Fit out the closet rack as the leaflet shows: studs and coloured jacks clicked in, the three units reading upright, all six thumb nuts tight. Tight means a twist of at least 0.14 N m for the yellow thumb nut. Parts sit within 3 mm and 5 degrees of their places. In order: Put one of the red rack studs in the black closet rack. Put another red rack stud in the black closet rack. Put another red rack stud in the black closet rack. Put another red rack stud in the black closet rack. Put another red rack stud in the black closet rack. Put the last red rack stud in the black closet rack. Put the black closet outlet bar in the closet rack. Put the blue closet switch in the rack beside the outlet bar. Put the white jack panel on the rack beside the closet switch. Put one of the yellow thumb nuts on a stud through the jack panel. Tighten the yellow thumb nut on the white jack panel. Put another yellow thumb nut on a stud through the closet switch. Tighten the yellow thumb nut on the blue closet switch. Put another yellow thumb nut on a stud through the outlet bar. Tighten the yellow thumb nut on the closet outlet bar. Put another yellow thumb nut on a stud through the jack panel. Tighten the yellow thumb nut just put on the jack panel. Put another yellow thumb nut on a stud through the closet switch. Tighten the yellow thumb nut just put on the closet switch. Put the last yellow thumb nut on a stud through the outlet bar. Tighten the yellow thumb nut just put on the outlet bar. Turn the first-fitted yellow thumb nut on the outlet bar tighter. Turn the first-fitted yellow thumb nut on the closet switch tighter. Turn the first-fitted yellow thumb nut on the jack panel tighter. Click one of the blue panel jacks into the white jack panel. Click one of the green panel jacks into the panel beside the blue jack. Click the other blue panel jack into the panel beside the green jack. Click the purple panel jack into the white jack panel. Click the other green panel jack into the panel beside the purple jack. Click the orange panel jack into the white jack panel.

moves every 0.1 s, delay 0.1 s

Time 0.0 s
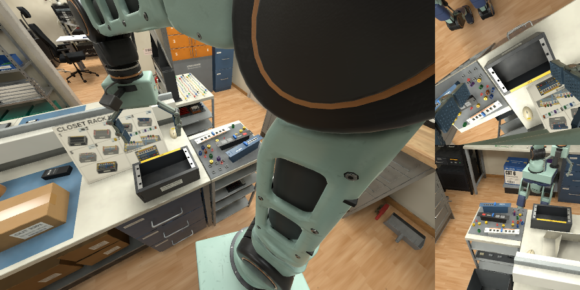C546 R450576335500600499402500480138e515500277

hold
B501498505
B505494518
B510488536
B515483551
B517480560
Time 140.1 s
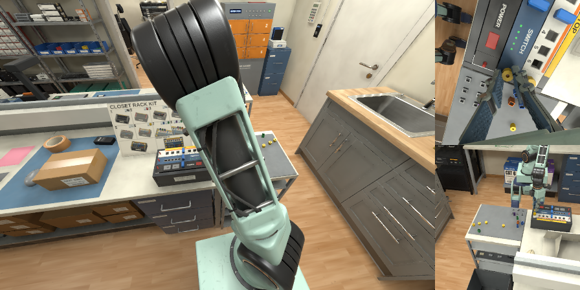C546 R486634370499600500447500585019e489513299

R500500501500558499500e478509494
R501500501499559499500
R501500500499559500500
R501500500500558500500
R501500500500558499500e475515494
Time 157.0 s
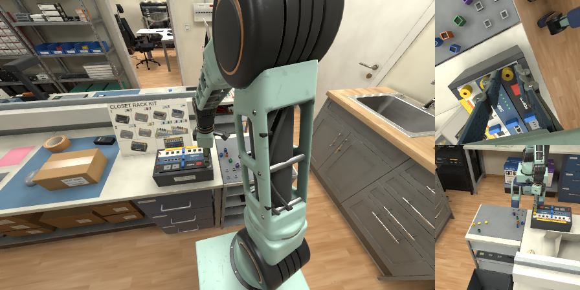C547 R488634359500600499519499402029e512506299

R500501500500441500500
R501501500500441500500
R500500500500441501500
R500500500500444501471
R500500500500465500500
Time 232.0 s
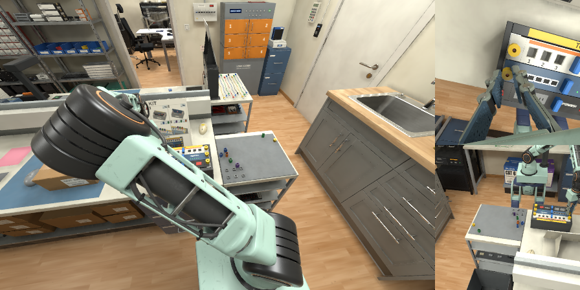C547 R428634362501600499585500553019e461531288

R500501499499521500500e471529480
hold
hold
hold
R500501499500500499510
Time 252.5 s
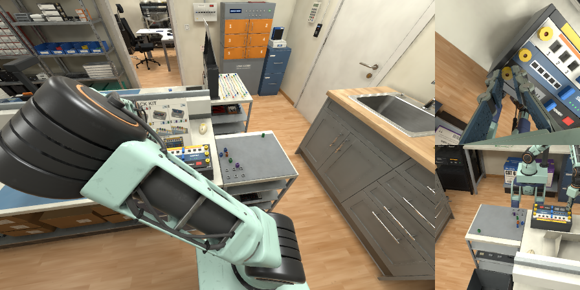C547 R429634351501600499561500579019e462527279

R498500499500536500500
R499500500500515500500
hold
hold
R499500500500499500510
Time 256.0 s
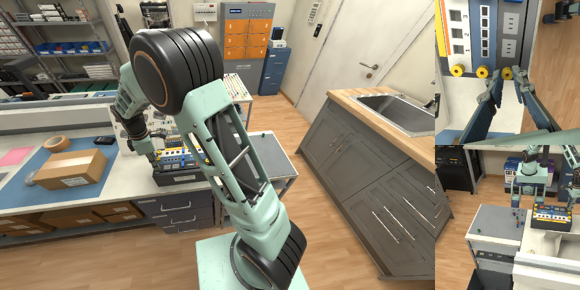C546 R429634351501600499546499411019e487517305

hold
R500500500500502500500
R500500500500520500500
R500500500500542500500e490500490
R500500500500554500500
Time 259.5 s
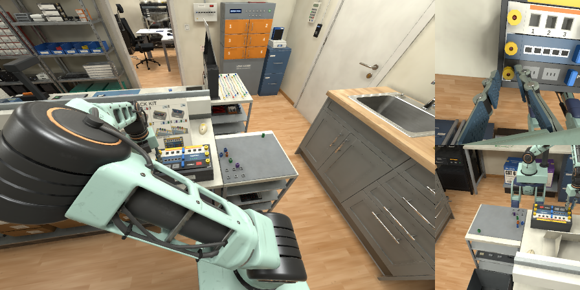C546 R429634351500600499586500551029e461528278

R500500501500446500500
R500500501500444500500
R500500500500444500500e511492511
R500500500500444500500
R500500500499443501500
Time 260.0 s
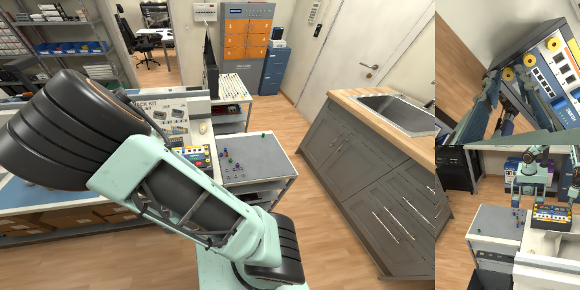C546 R429634351501600500502500600029e467523284

R500499501499444501500
R500499501500444500500
R500500500500443500500
R500500499500444500500
R500500500500444500500e509496509
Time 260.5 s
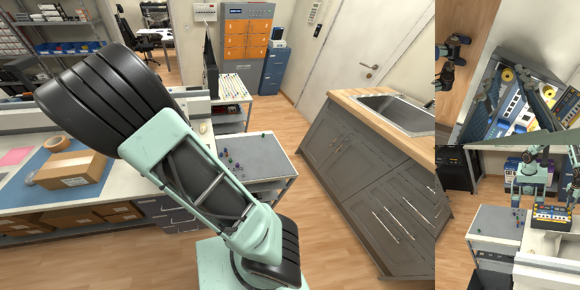C546 R429634351501600499413501550029e474519291

R500500500500444500500
R500500500499443500500
R501500500499443500500
R500500500500443500500
R500500500500444501500
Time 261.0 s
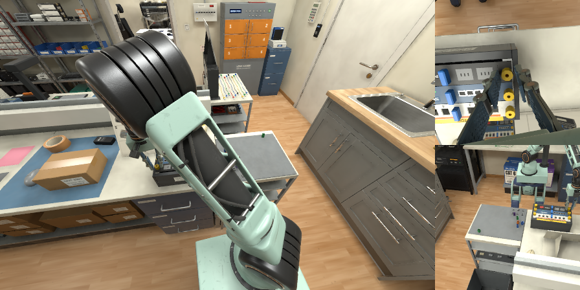C547 R429634351501600499414500448029e480518297

R500499500500443500500
R500499501500444500500e507499509
R499500500499444500500
R500501500499443500500
R501501500500445500471
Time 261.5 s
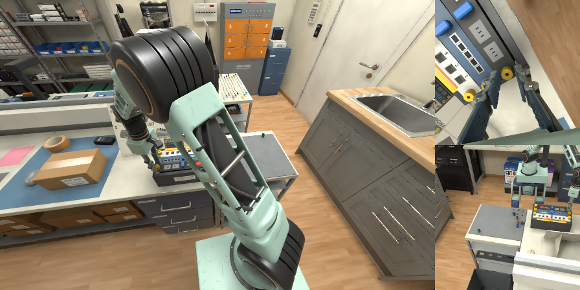C546 R429634351501600499504499400029e485517303

R500500500500462500500
R500499500500484500500
R500500500
hold
hold
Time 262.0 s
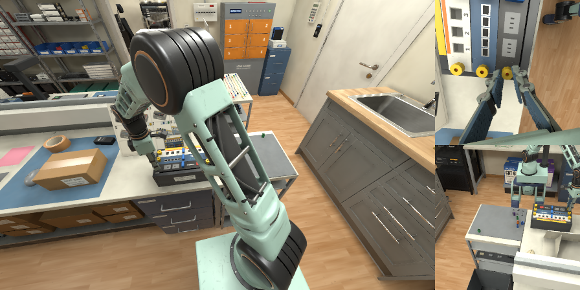C546 R429634351501600499548499412019e486517305

R500500500500502500500
R500500500500521500500
R500500500500544500500
R500500500500556500500
R500500500500560500500e489501486
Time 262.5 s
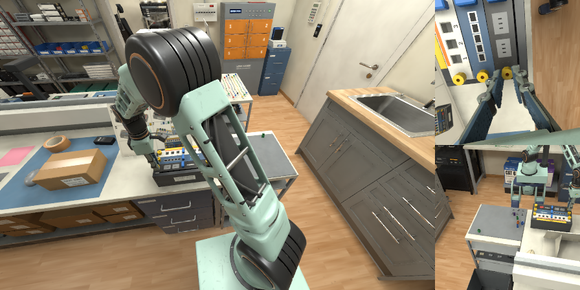C546 R429634351500600499506499400019e484517302

R500500499500559500500
R500500499500559499500
R500500499500560499500
R500500499500560500500
R500500498500559500500
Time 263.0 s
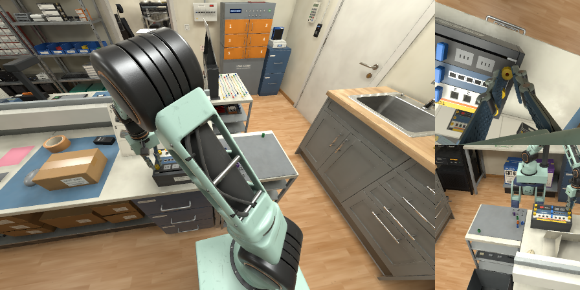C547 R429634351500600499412500452019e479518296

R500500498500559499500
R499500498500560499500e486504485
R499500498500560500500
R499500498500560500500
R499500498500559500500
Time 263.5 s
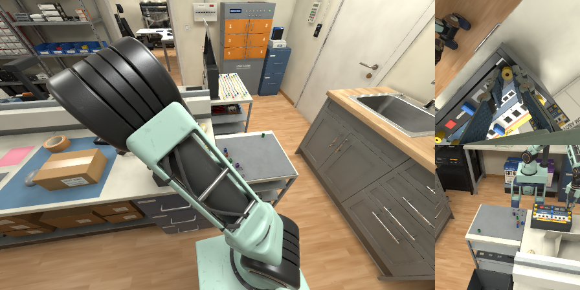C547 R429634351500600499418500557019e472520289

R498500498500560500500
R498500498500560499500e484510485
R498500498500559500500
R498500499500560500500
R498500499500560500500
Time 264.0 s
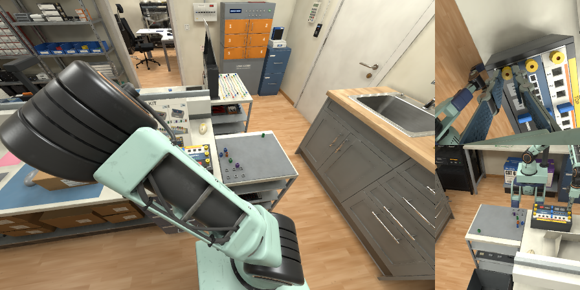C547 R429634351500600499515500599019e465524282

R498500499500560500500
R498500499500548500500
R499500499500532500500e490509491
R500500498500517500500
hold
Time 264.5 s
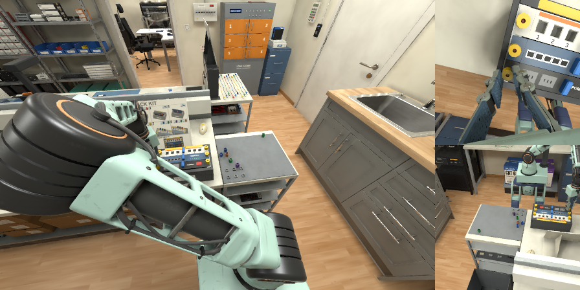C547 R429634351500600500583500555020e460529277

hold
R499500499499501500510
R499500499499501500508
hold
R501501500
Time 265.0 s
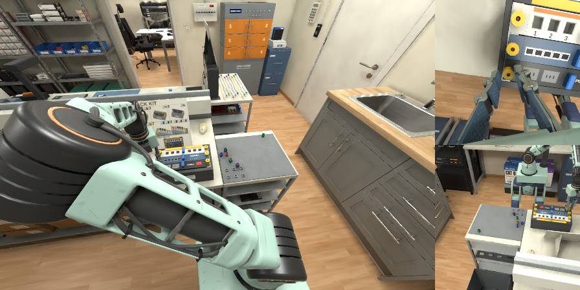C546 R429634351500600499585500553028e460529277

R501500500
R500494500
R501487501500499500500
R511481502500491500503
R524479504500480499500
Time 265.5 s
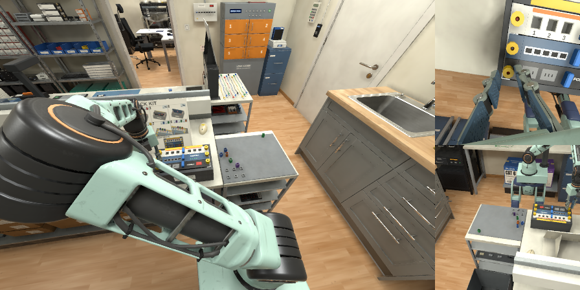C546 R430630351500600499584500554028e462526277

R534482505500466500500
R539488506500454500500
R540493506500448499500
R539496506500446499500
R536498505500447499500
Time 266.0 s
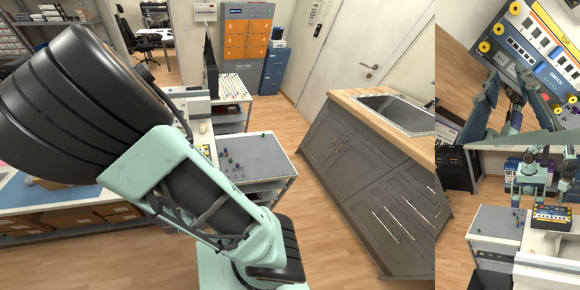C546 R449623354501600500523500597031e479513282

R535499505500447500500
R535500505500447500500
R535502505500447499500
R535503505500447499500
R536505505500447499500e520494507
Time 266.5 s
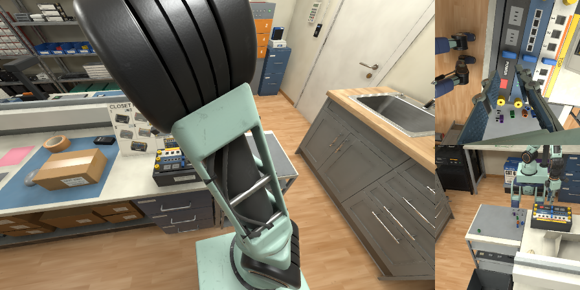C546 R468623357501600501430500571031e496507287

R538508505500449499500e517496507
R538511505500452499500e515497509
R531515504499463500500e509500510
R519519502499478500500
R508517501500489499500
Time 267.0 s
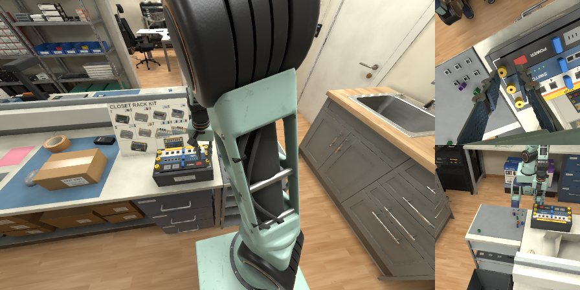C546 R486629359499600500400499498031e501506292

R503512500501496499469
R500506500
R500502500
hold
hold
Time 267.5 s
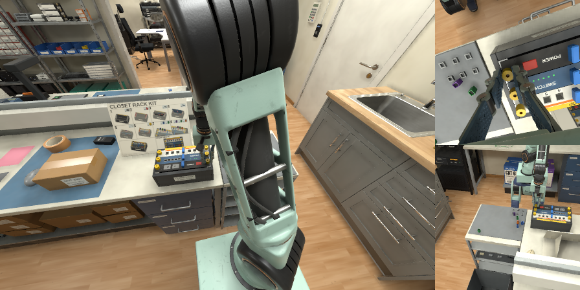C546 R488634359500600501400500492019e500507293

hold
R500500500500502500500
R500500500500519500500
R500500500500542500500
R500500500500554500500
